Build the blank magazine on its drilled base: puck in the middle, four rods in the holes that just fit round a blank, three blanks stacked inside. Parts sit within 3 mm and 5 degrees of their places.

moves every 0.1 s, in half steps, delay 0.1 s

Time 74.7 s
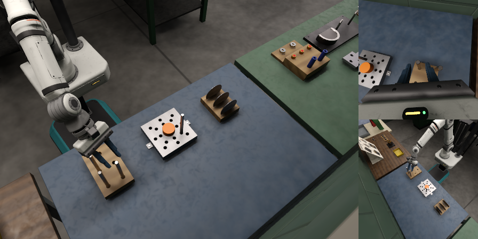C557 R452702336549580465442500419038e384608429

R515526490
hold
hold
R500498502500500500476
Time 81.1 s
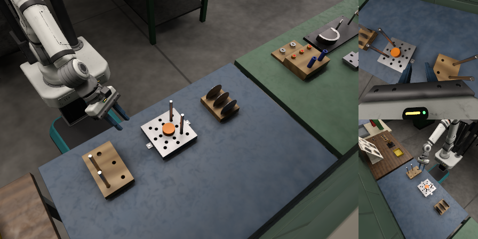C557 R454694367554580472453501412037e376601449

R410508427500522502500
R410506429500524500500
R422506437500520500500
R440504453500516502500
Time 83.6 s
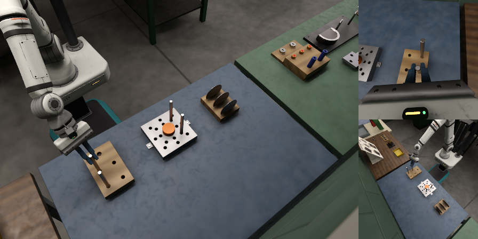C557 R433706340545580460434500425012e377605433

R528430514500494500500
R559436529500486500500
R581456540500482500500
R592476545500480498500
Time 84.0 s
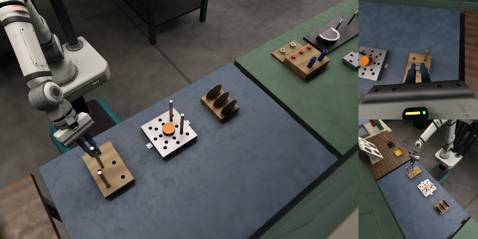C557 R439694343547580462437500422012e376603439

R596494548500480498500
R598504548500480500500
R597508550500480500500
R597510550500480498500
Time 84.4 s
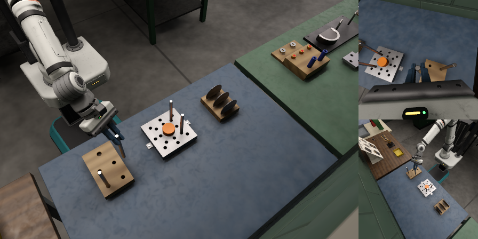C557 R461692353552580470450499413012e383604439

R595512550500480498500
R595514550502482500500
R592516549502482500500
R588518545500482500500
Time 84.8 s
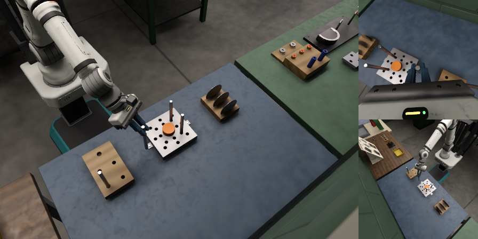C557 R481695364555580478463500407012e392607437

R569514538500484498500
R549510529500490498500
R524504514
R507500505500498500500
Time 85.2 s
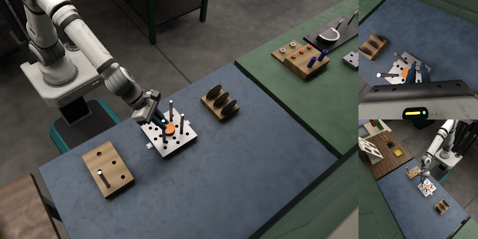C557 R494698370558580483471500404012e398609436

hold
hold
hold
hold
R500504500
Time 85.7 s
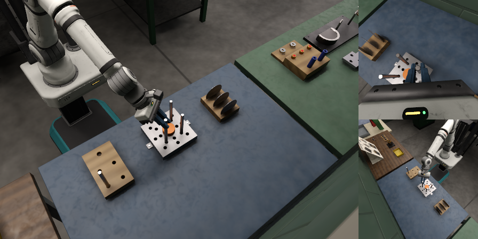C557 R495698371558580483472500404012e398610436

R500510500
R500514500
R500518500
R500530500
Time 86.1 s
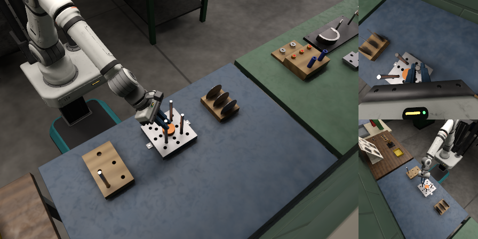C557 R495700371558580483472500404012e399610435

R500540500
R500528500
hold
hold
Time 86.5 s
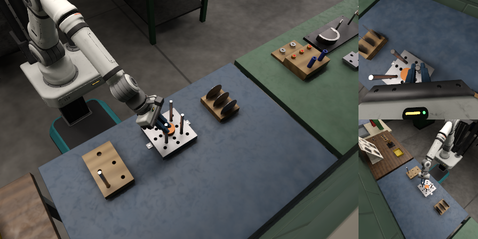C557 R495706371558580483472500404013e401612434

hold
R498502500500500500514
R498502500500500500510
hold
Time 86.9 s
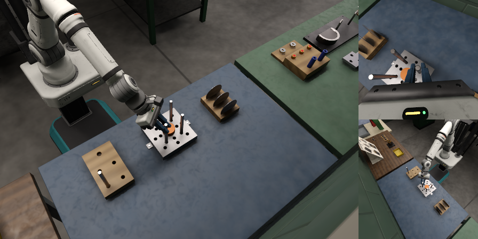C557 R495707371558580483472500404024e401612434

hold
R494488501500500500507
R484468504
R465450499500504500510
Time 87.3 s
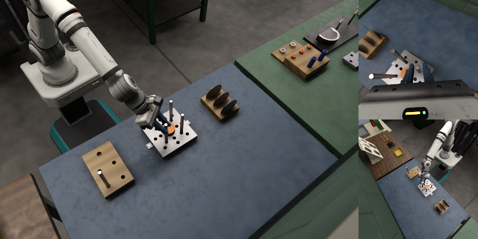C557 R494705371558580483472500404026e400611434

R444440488500508500500
R427448471500514500500
R416466454500518500500
R412486443500518502500
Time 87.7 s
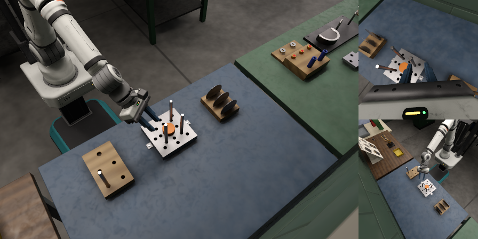C557 R482694367557579479465500406032e391606439

R415498434500518502500
R417506432500520500504
R416510430500520500500
R416510430498520500500
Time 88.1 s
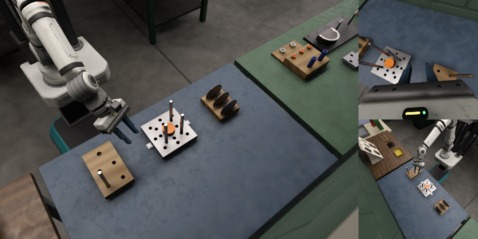C557 R461694352553580471451501413036e383605437

R416510430498520502500
R418508430500520502500
R422506429500518500500
R434502437500516500500
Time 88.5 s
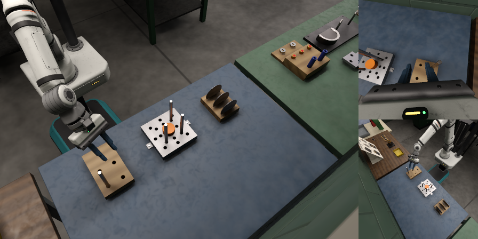C557 R444696337548580464440501420036e380606433

R448498451498512500503
R467498471498508500500
R486498486500504500496
R497498496500502502500
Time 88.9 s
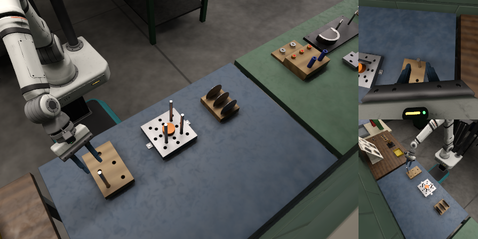C557 R437696330546579461435500424039e378606430

hold
hold
R500500502
hold
hold
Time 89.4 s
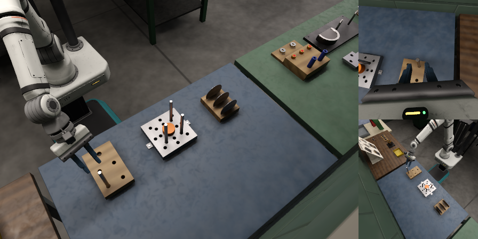C557 R437696330545580461434500424034e378606430

hold
R513520490500500500503
R525542480500500500491
R531552475
R525544480
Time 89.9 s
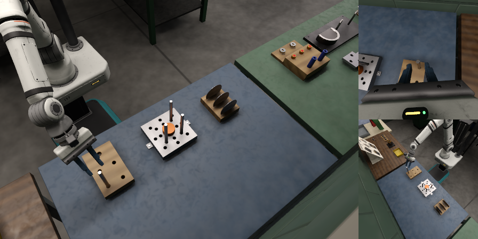C557 R439700328545580461435500424033e381608426

R513524490
hold
R500500500
R500498500500500500476
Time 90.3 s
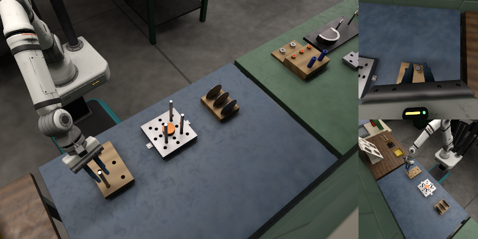C557 R443706325545580461434500424025e383611422

hold
R500500500
hold
hold
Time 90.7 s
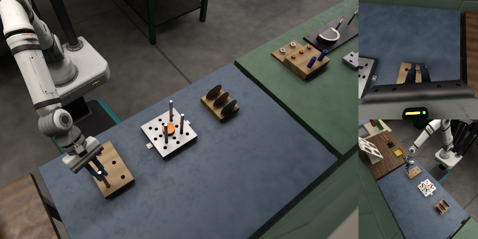C557 R443706325545580460434500424013e384611422

hold
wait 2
R500472500
R503444504500498500500
R518428528500492498500
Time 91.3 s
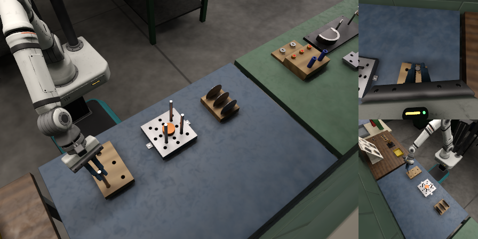C557 R443701326545580461435500424012e383610424

R539434557500484498500
R555454579500480500500
R560476590500480500500
R565494593500480500500
